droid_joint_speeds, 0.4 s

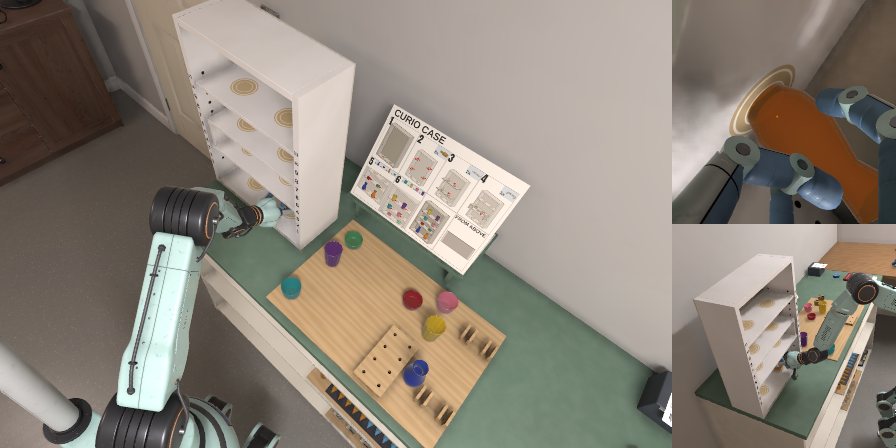R joints -20 46 99 53 -40 -27, 659 129 48, 82 -22 -53, 51 -14 85, 50, tips 0 28 102, 32 15 147, -32 15 147. Torso joints 264. Base. Camera 6 -301 1071, 54 21 -82, 45 -89 7

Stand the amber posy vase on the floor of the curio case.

[0.00, 0.00, 0.00, 0.00, 0.00, 0.00, 0.46, 0.000, 0.000, 0.000, 0.088, 0.034, 0.012, -0.087, 0.034, 0.013, 0.000, 0.000, 0.000, 0.000]
